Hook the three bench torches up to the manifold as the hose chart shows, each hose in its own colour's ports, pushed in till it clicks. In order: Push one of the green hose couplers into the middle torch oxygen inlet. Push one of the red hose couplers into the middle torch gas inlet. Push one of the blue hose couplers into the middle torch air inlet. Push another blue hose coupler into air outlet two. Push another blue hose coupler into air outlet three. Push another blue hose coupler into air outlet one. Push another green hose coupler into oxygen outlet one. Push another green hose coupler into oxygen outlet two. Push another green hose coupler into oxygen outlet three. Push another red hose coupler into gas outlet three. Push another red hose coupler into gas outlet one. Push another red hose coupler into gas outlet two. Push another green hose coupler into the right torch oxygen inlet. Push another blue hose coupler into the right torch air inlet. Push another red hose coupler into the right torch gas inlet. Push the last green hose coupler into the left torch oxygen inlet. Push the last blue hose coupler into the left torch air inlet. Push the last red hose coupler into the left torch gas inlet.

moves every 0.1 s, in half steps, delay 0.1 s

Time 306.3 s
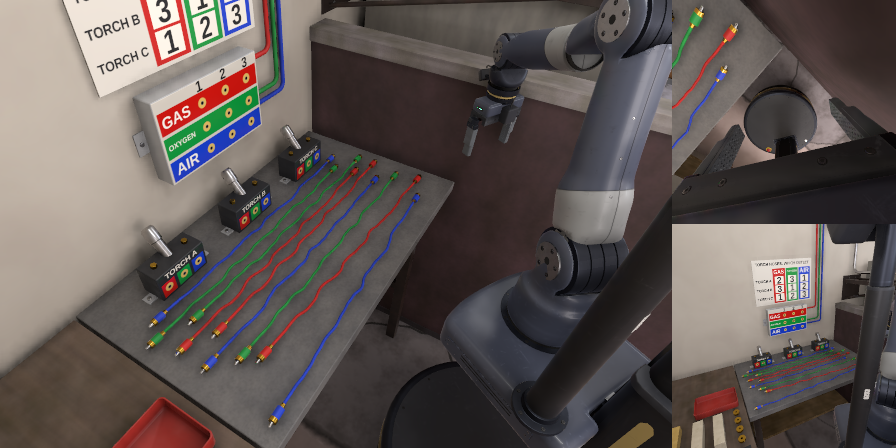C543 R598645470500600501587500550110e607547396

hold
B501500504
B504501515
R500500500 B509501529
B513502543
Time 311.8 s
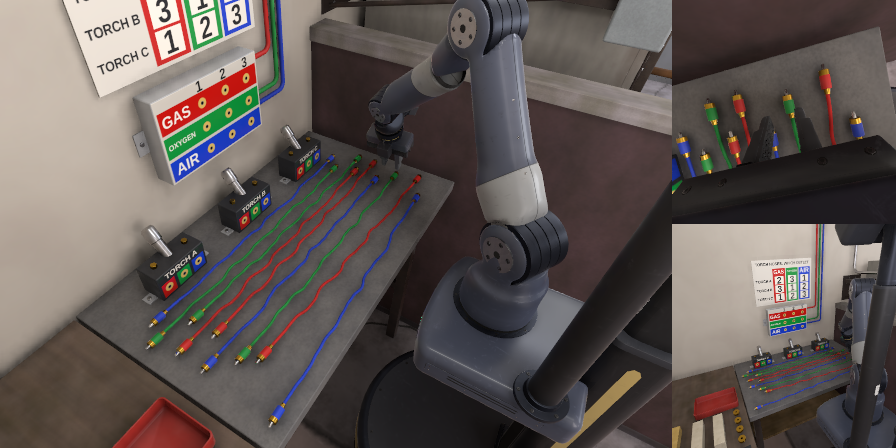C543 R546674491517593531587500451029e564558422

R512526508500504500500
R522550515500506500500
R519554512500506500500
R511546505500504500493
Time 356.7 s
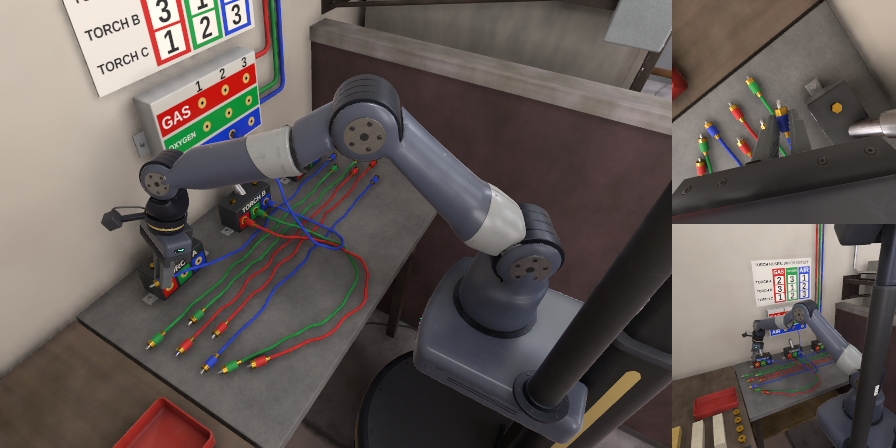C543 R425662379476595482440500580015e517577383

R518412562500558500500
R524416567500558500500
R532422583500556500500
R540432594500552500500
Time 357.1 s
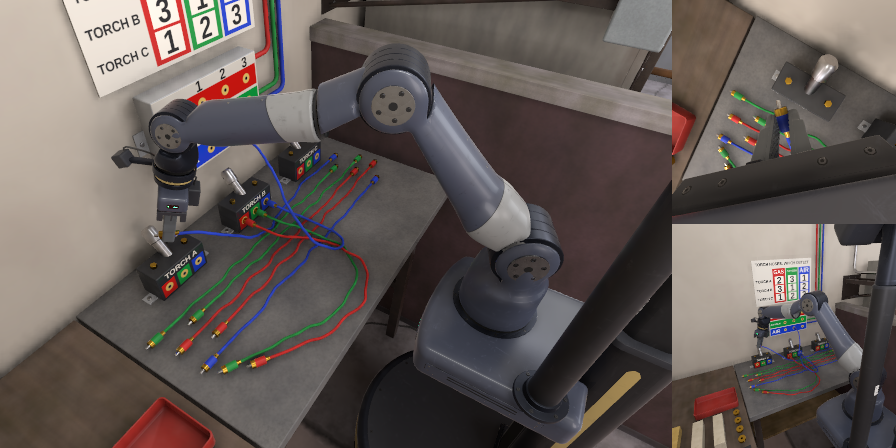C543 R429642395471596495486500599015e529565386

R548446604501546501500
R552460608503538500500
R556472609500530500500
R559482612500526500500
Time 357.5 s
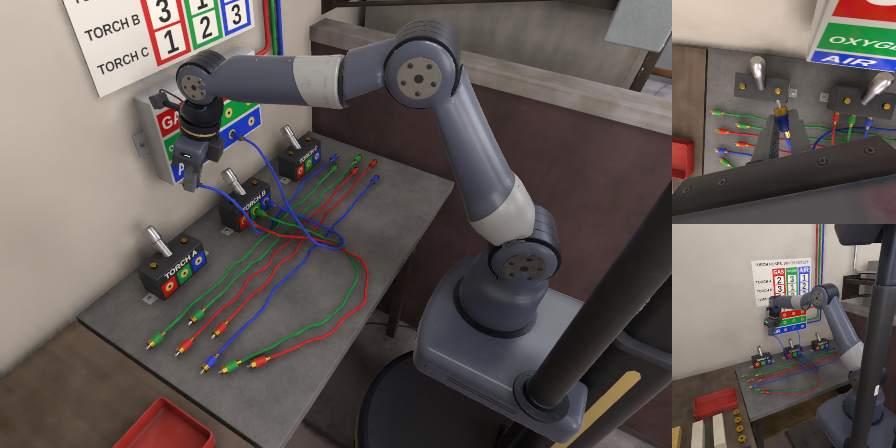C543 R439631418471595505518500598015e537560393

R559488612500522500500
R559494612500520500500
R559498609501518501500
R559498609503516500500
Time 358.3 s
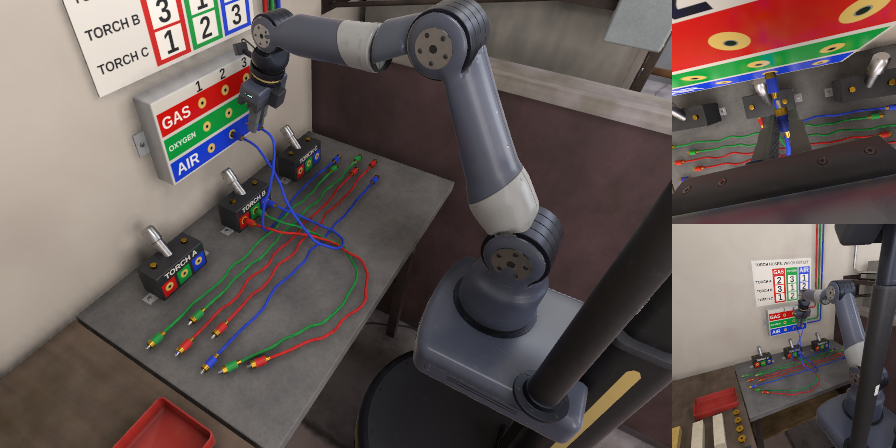C543 R463630464472595513544501590015e546559408

R504536551503508500500
R496530530501504501500
R497518511
hold
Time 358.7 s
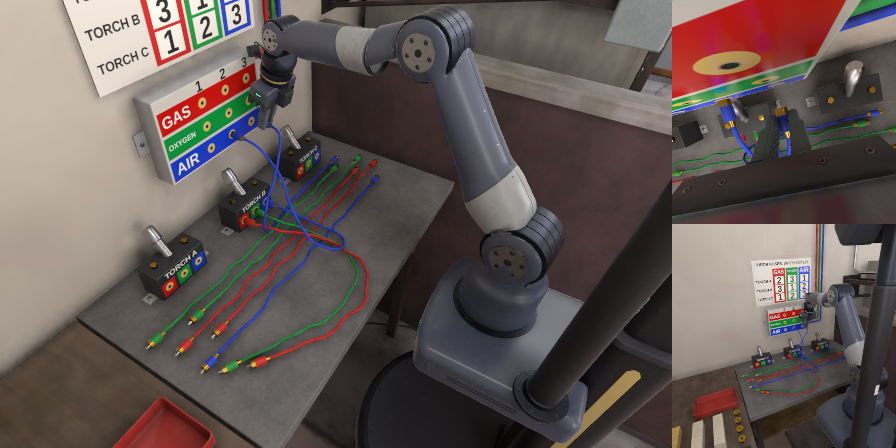C543 R464638477473595515550500587015e543565415

hold
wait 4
R501498499
hold
hold
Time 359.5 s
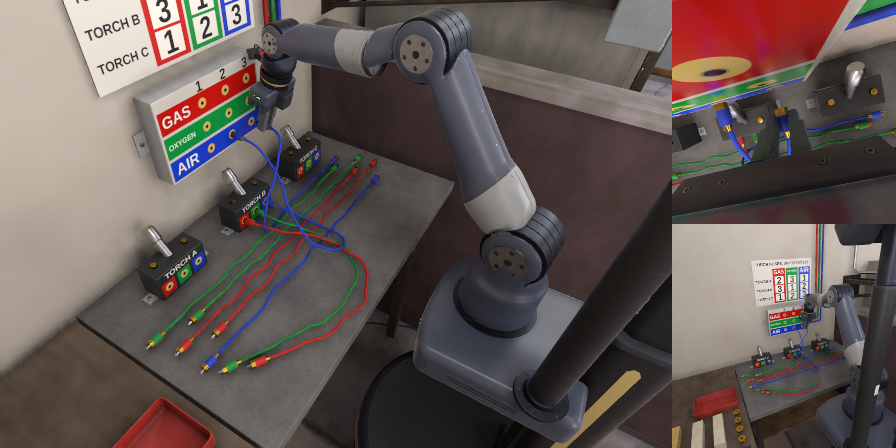C543 R464638477473595515550500587015e543565415

hold
R493498504
R486500509
R485500510
R489498509
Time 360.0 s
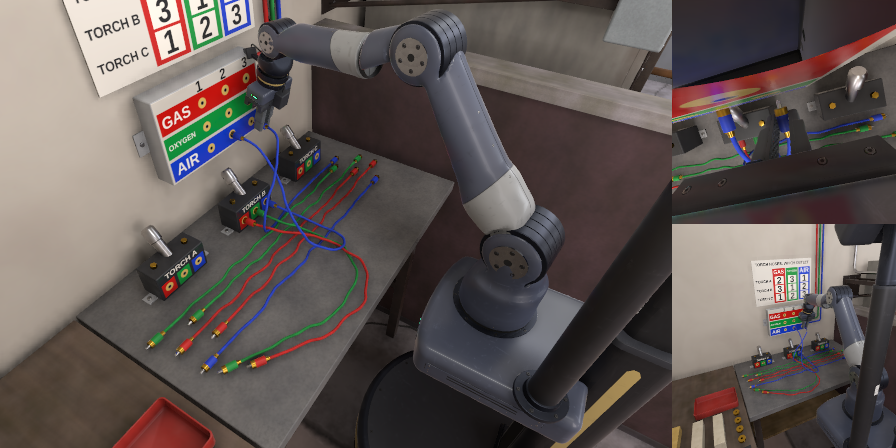C543 R461638478473595515550500587015e541566416

R489498509
R483498509
R482498510
R482498510501500501500
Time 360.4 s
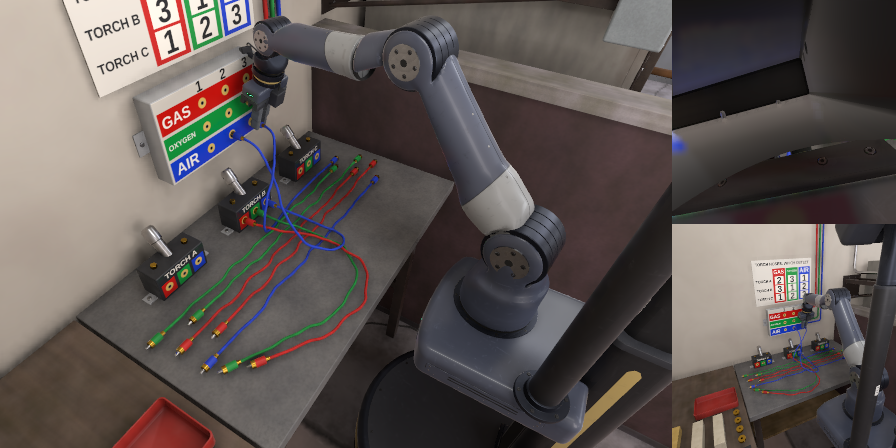C543 R459638480475596514550500587015e538570418

R482498510
hold
R493498504
R499498501
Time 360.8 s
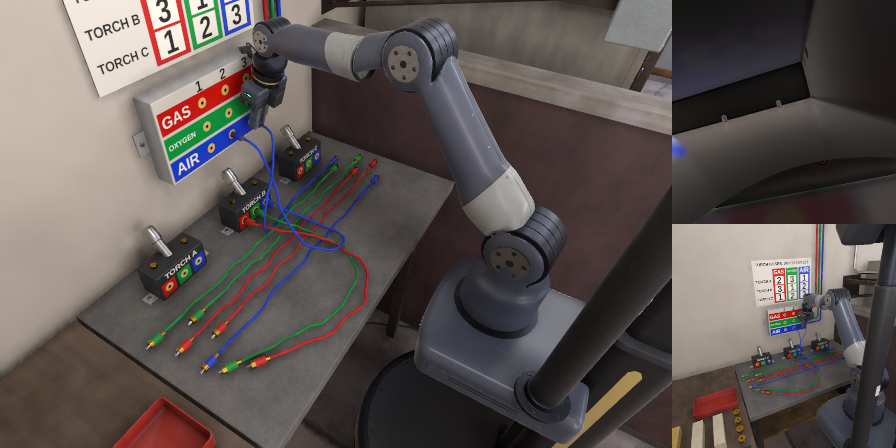C543 R459638480472595516551500586015e538569418

R501498499
R503498497
R503498497
hold
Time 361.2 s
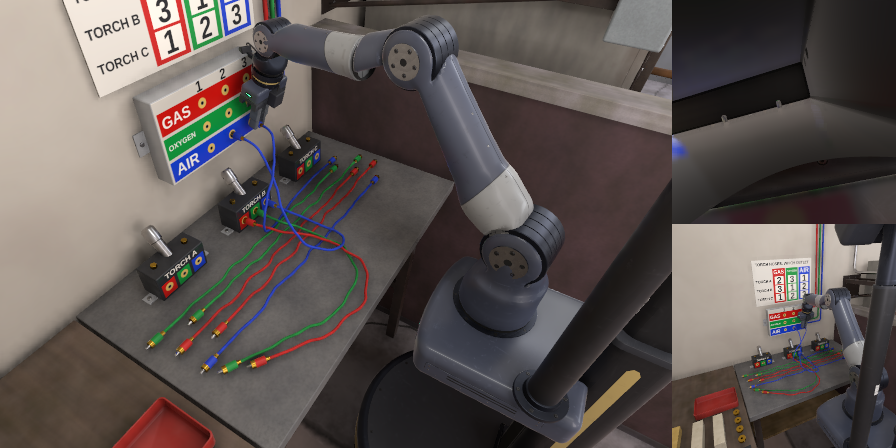C543 R459638480472595516551500586015e539569417

hold
hold
hold
R504498498500498497513
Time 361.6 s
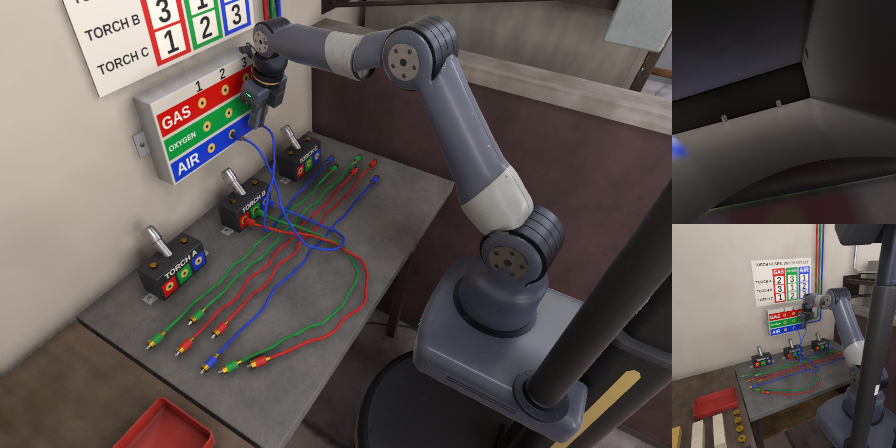C543 R459638480472595516551500586015e539569417

hold
hold
R503498497499500499500
R503496497
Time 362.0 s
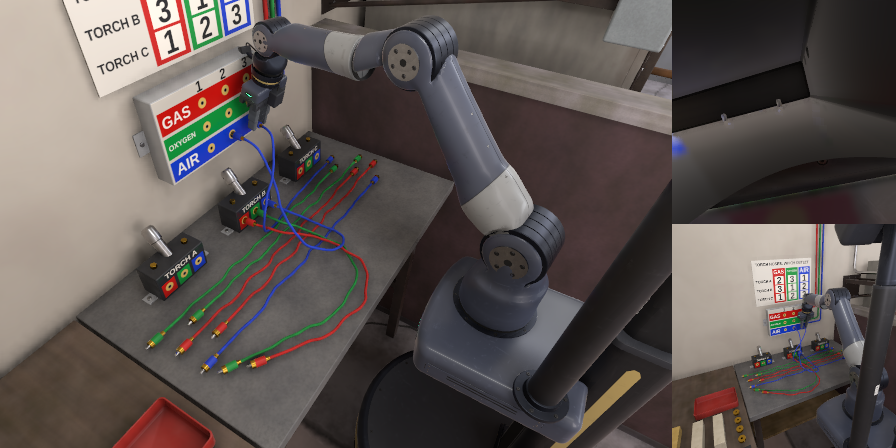C543 R459638480473595516550500587028e539569417

R508480497
R515462495500502500500
R538468495500516500500
R559490499501530501500
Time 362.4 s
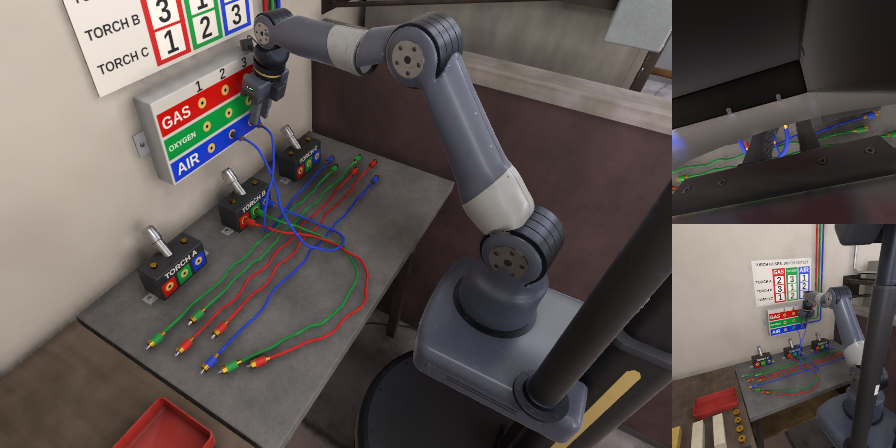C543 R463633479474595517555500584028e542565415

R576516504501542501500
R586538508501550501500
R591550509501554501500
R589550508501554501500
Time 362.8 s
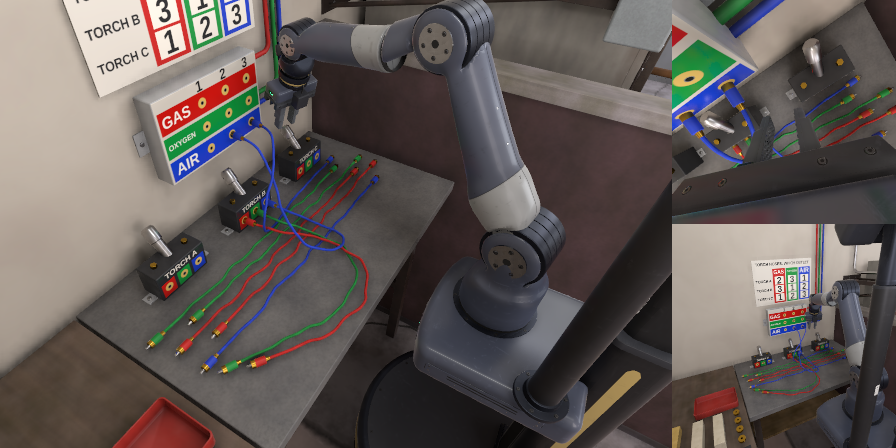C543 R481640481481595526581500559028e551558411

R589550508503554500500
R589550508501554499500
R589550508501554499500
R588548509503554500500
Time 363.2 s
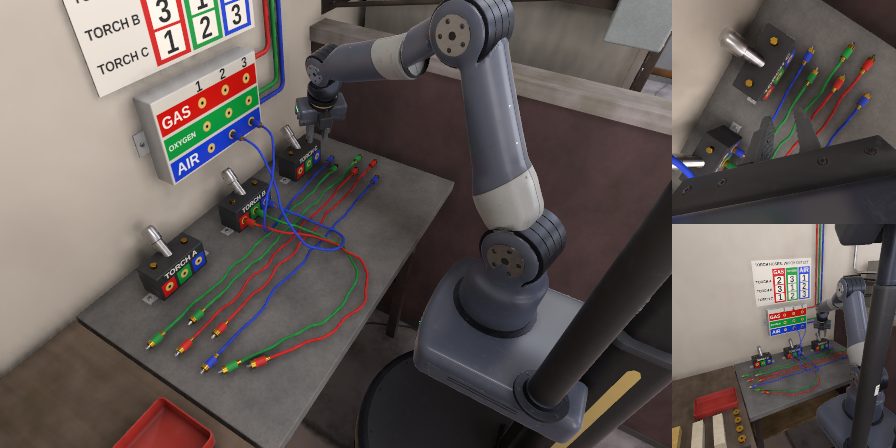C543 R500652483493594533598500522028e555556411

R589550508503554500500
R589550508503554500500
R588550506501554499500
R585550506501552499500
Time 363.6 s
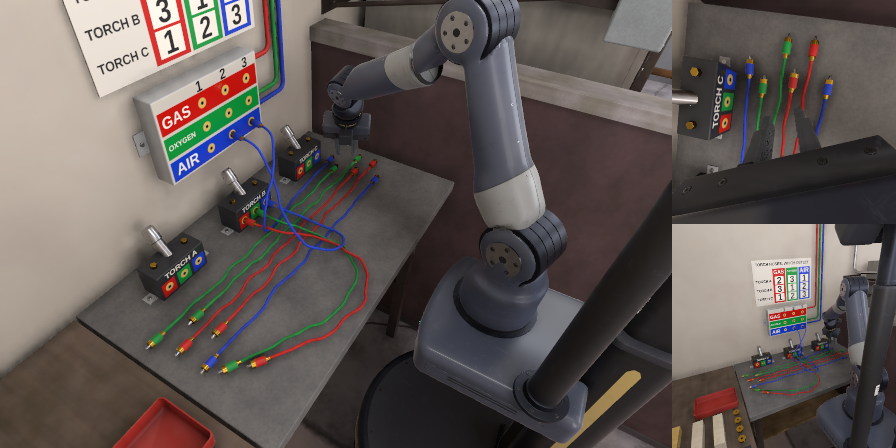C543 R519663485507594534598500481028e557557414

R577550507501546499500
R564548506501538499500
R545538505500526500500
R531530502500516500500
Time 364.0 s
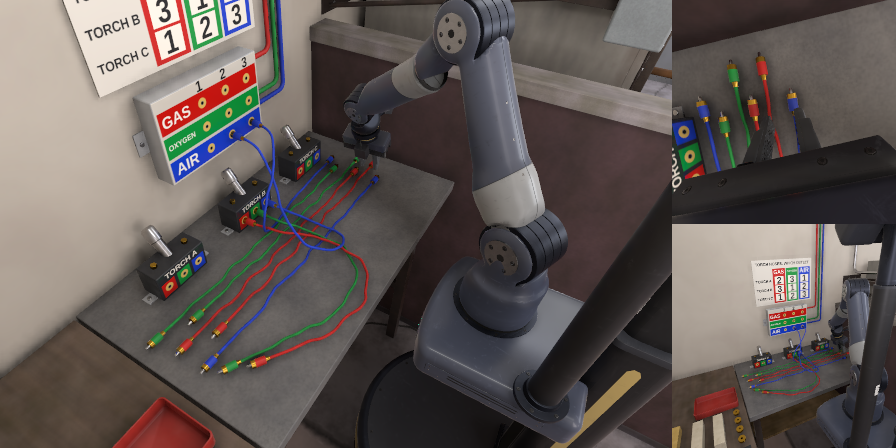C543 R532673487516593532589500455028e557559418

R514516500
R506504497500502500500
R501498499
hold
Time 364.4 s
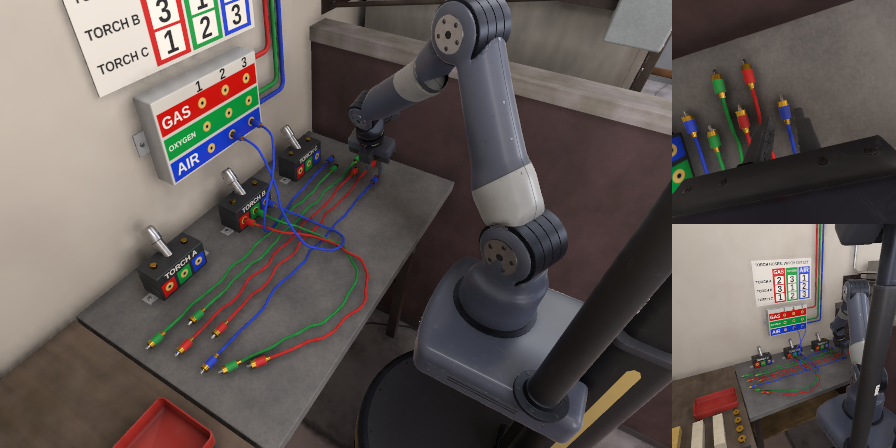C543 R535676487518594531587500450028e557560421

hold
hold
R500500500
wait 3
R504520504500504500500
R507540510500506500500
R504546510500504500500
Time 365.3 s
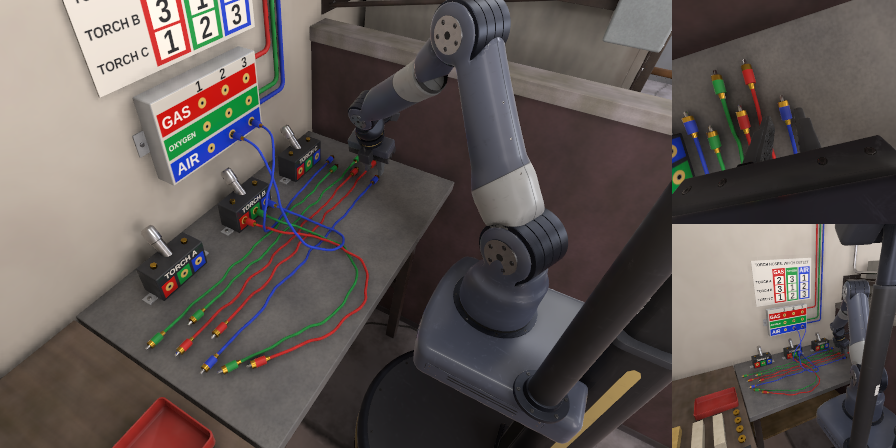C543 R535679488518594530586500449028e556563424

R502538504501502501494
R503524500
R501510499
R501504499
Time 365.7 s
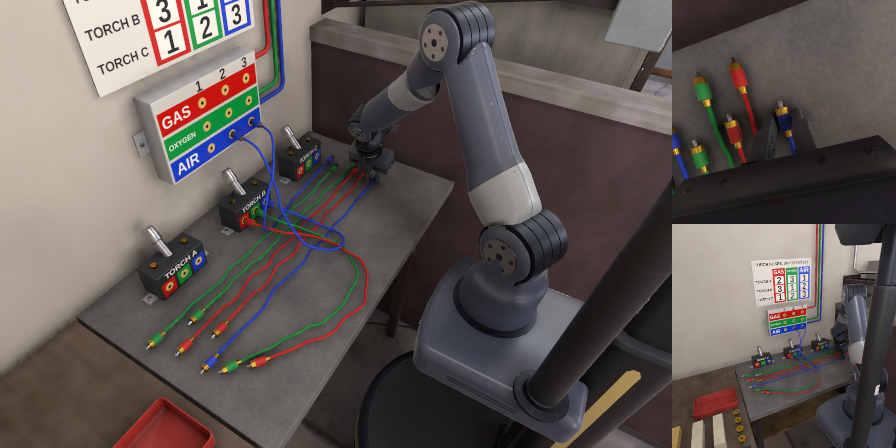C543 R536686489518593530585500448022e554566427

hold
hold
R501498499500500500478
hold
hold
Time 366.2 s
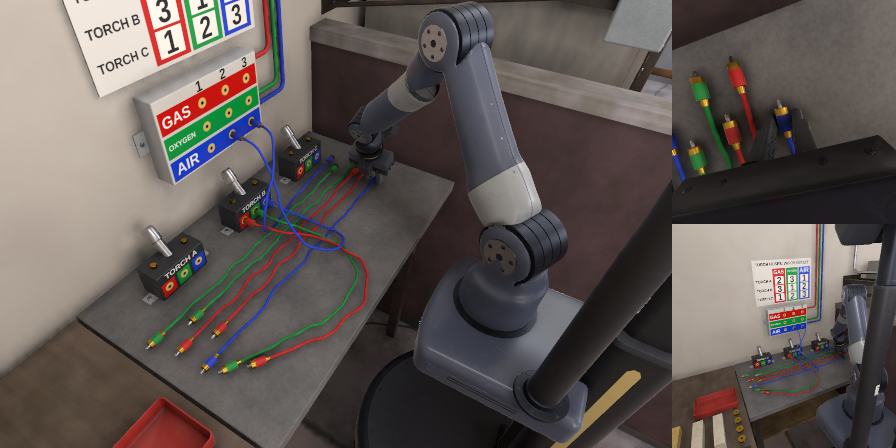C543 R536686489518593530585500448020e554566427

hold
hold
hold
R499476499500496500500
R493450496500488500500
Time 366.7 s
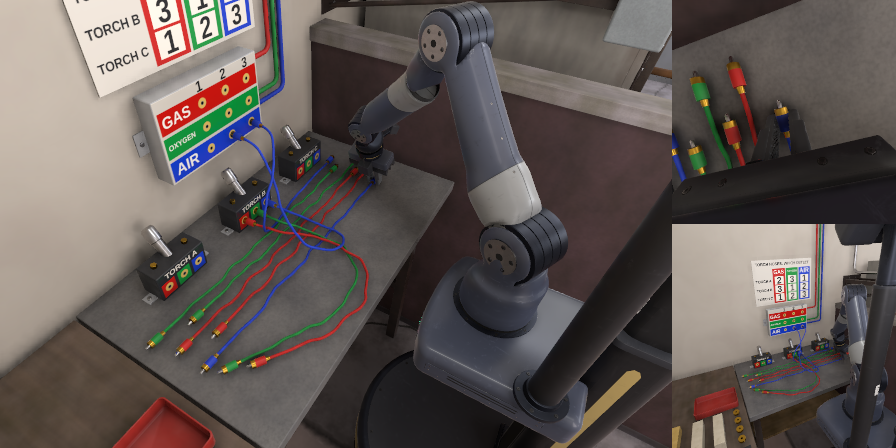C543 R536686489518593530585500448015e554566427

R482428496500474500500
R470416499500462500500
R456414505500454500500
R448418511500446500500
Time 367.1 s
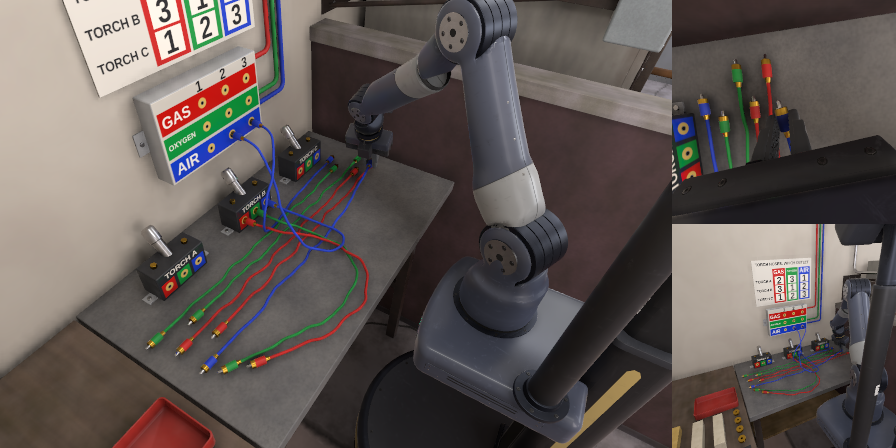C543 R529667489509593535596500473015e560557417

R442422514500442500500
R440422514500442500500
R440420514500442500500
R441420513500440500500
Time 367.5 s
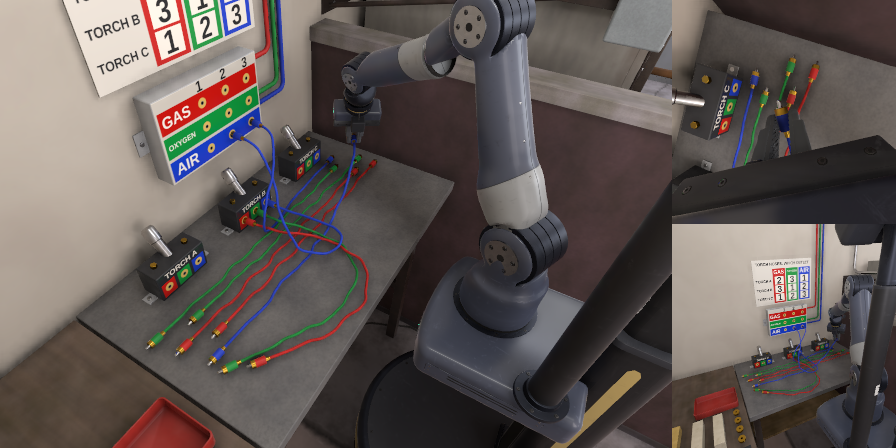C543 R516650492494593536599500517015e562554412

R442424511500442500500
R438424507499442501500
R425428492499442501500
R412436471500446500500
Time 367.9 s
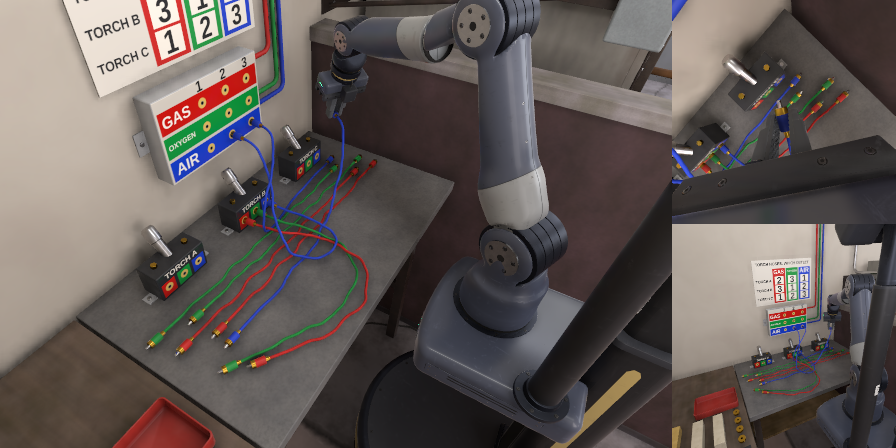C543 R501633492479593529582500558015e562554411

R404454447501454501500
R405472432501464501500
R408486420501474501500
R413498414499482501500
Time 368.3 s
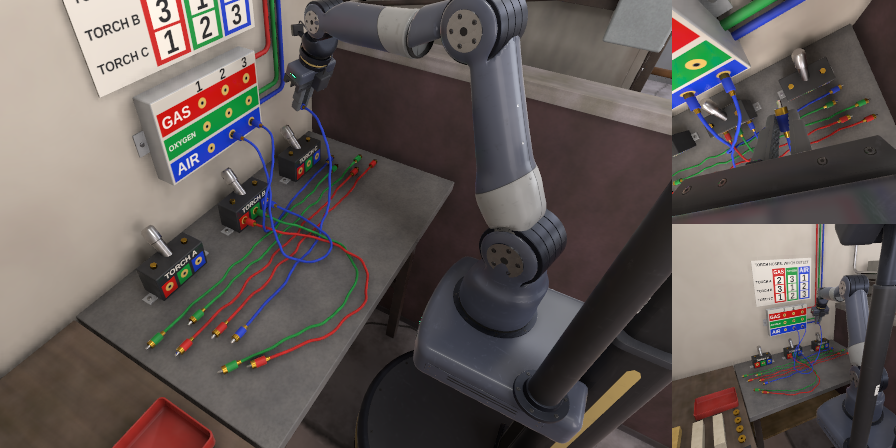C543 R480626478472593523562499578015e556554407

R416504411499488501500
R417508410501490501500
R416508409501490501500
R420512413499490501500
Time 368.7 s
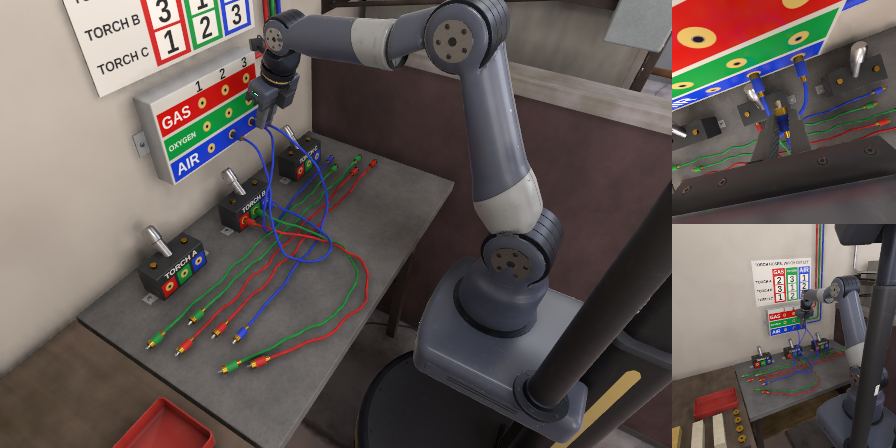C543 R464628460470593521556499583015e551555403

R428526431499492501500
R440538456500494503500
R456540480500494503500
R473532494
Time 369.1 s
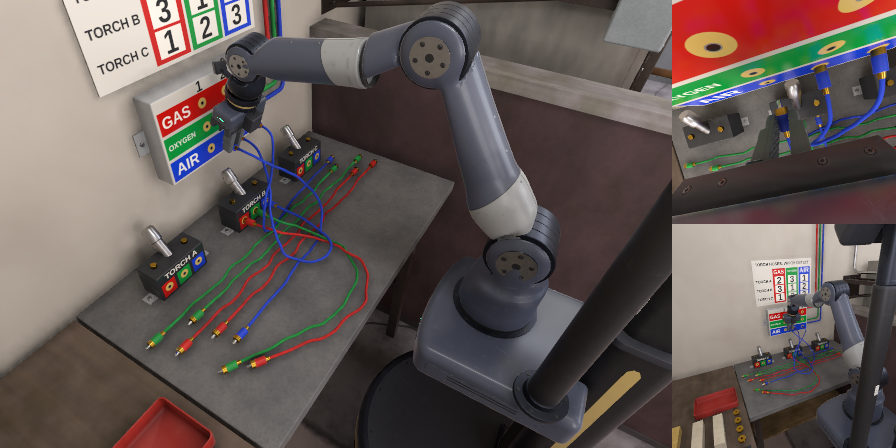C543 R447636447468593519551500586015e540560400

R490518499
R499504499500500500500
hold
hold
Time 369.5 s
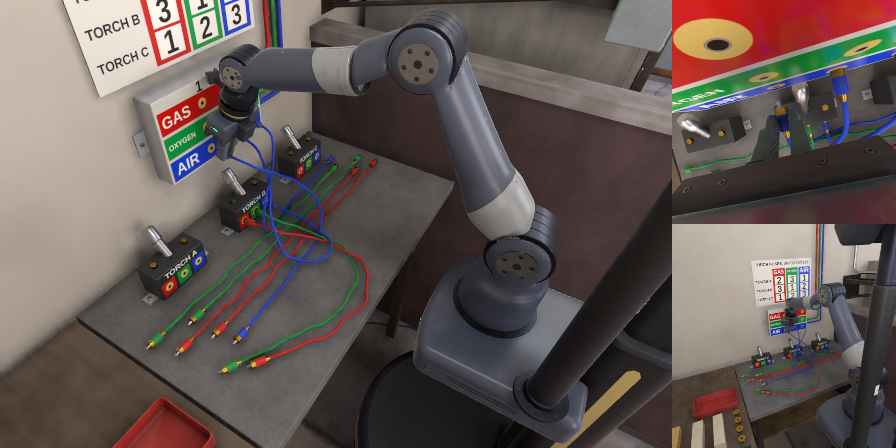C543 R445638447467593519550500587015e538562400

hold
hold
R504498501
R504496501
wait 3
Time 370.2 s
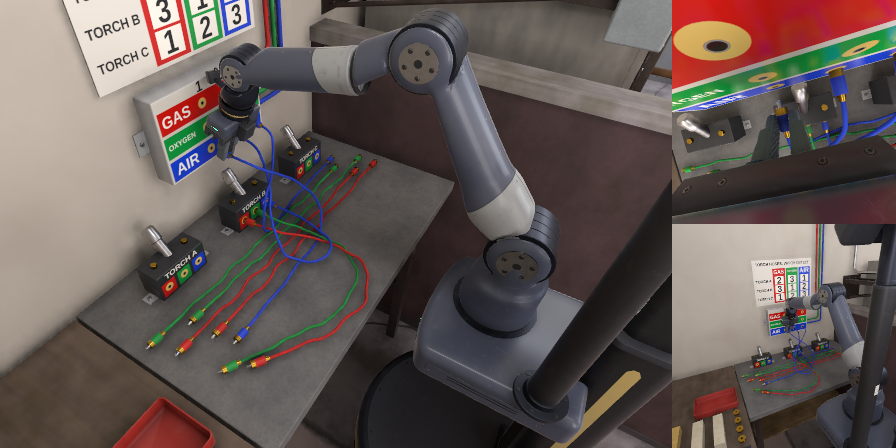C543 R446638447467593519550500587015e538561401

hold
R494500506
R486500512
R485500513499500499500
R488498510
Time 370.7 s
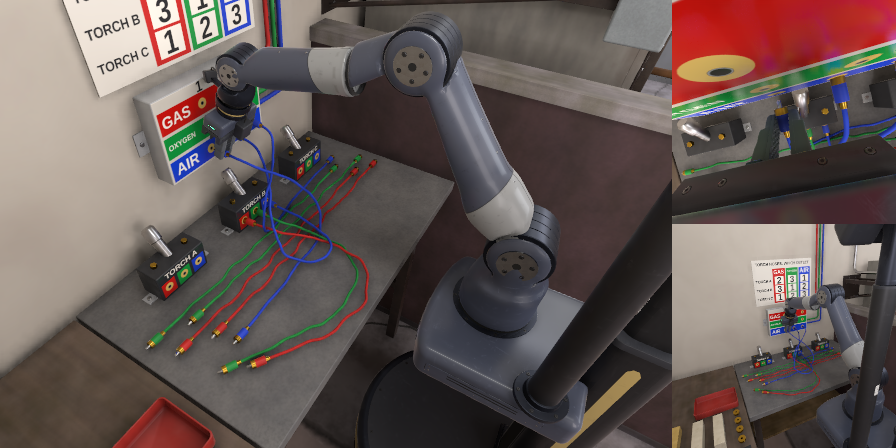C543 R443638448468593519550500587015e537563401

R489500509
R488498510
R485498510
R483500512
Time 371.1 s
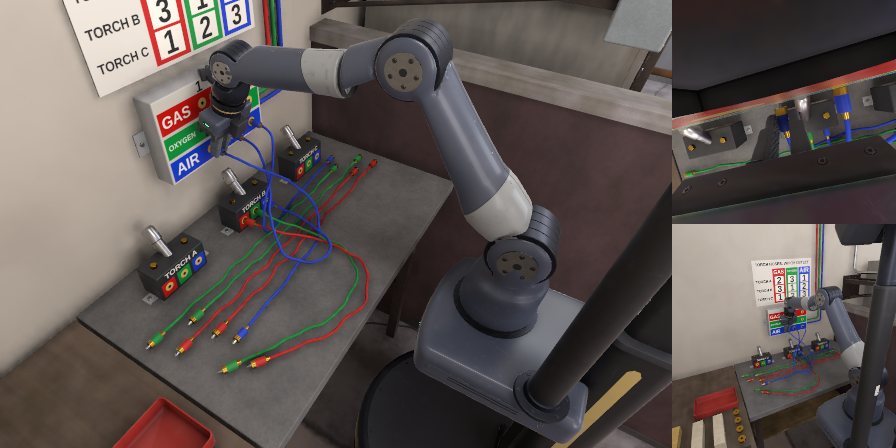C543 R441638450469594518550500587015e533566403

R483500512
hold
R496500504
R500500503
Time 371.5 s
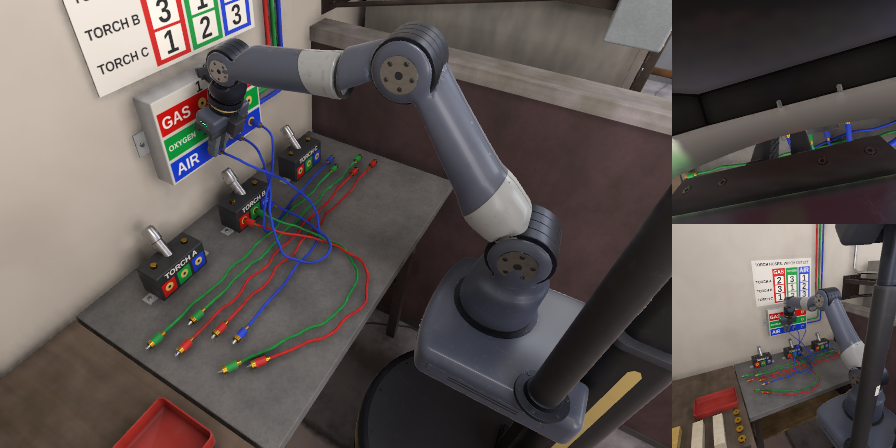C543 R440638450469593518550500587015e533567404

R503500500
R507500498
hold
R507498498
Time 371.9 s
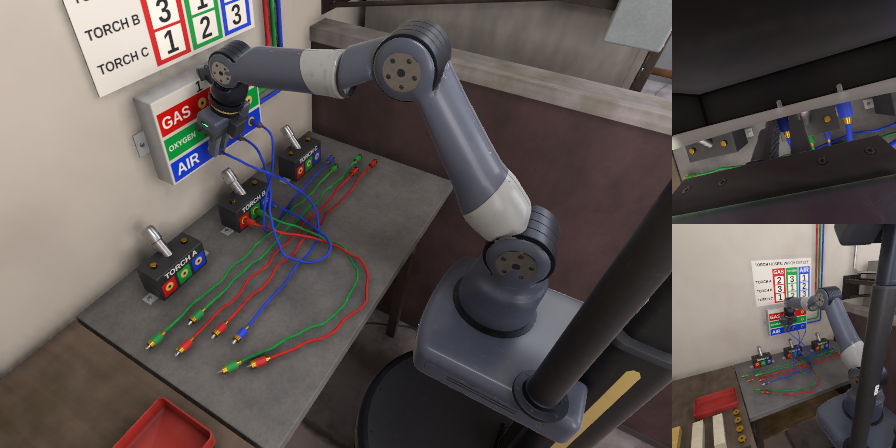C543 R440638450467593519550500587015e534566403

hold
hold
R503498500500500500500
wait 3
R503498500
hold
hold
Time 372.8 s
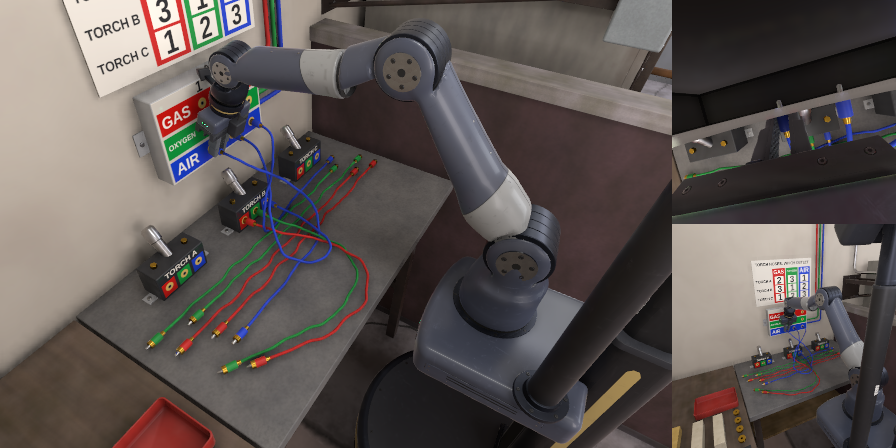C543 R440638450467593519550500587015e534566403

hold
R503498500500500500513
hold
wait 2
R504494498
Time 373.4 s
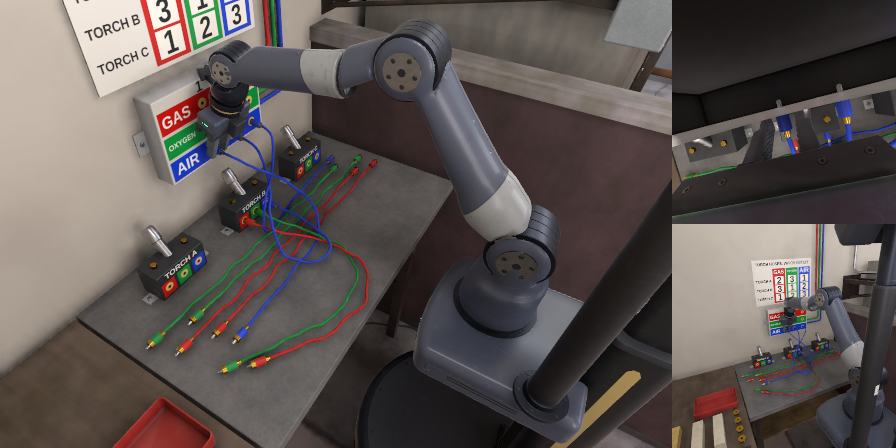C543 R440638450468593519550500587028e533566403

R511476494
R519462483500498500500
R523470456500490500500
R524490429500482500500
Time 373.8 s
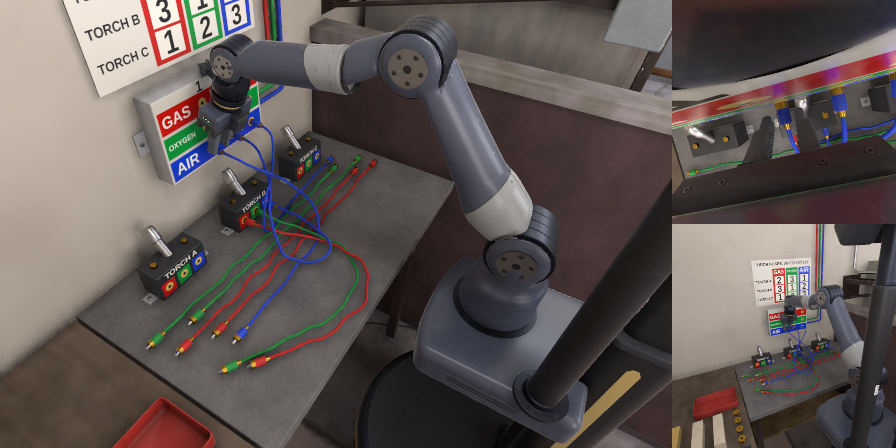C543 R442634449467593518549500587028e536563402

R522514408500474500500
R520534395499468499500
R520544389499466499500
R520544392500468500500
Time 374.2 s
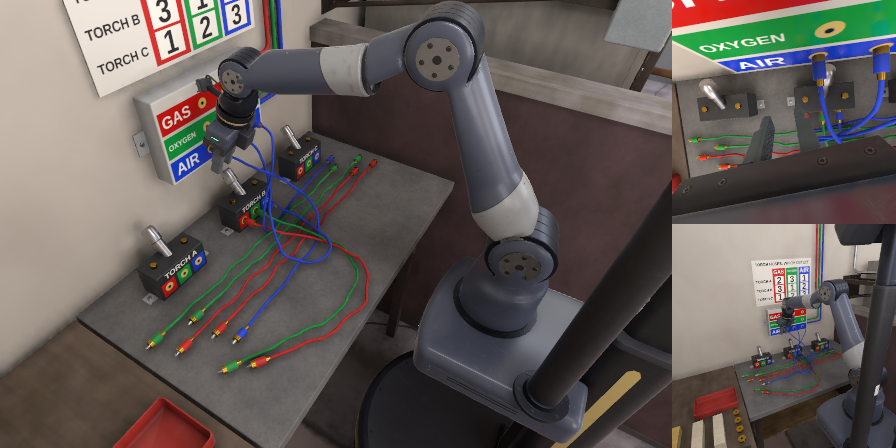C543 R447638427465593511529500596028e544556392

R520544392500468500500
R520542392499468499500
R520542392499468499500
R519544393499468499500
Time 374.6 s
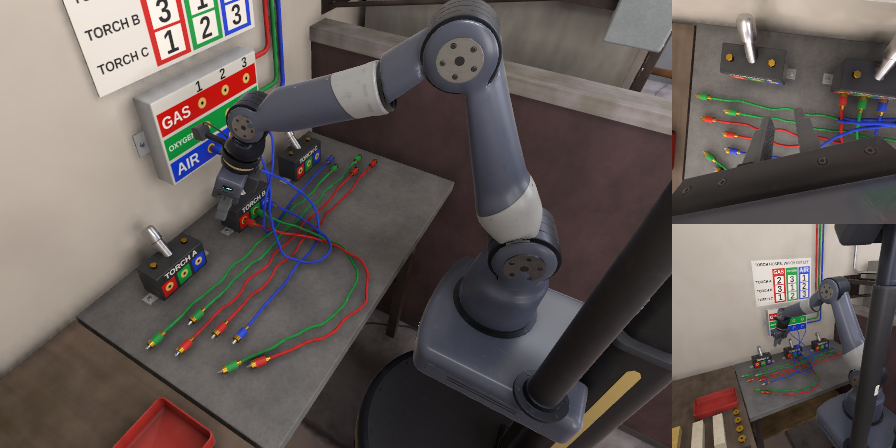C543 R451647405463593503508499600028e546554386

R520544392499466499500
R520544392500468500500
R520544392499468501500
R519542393497468500500
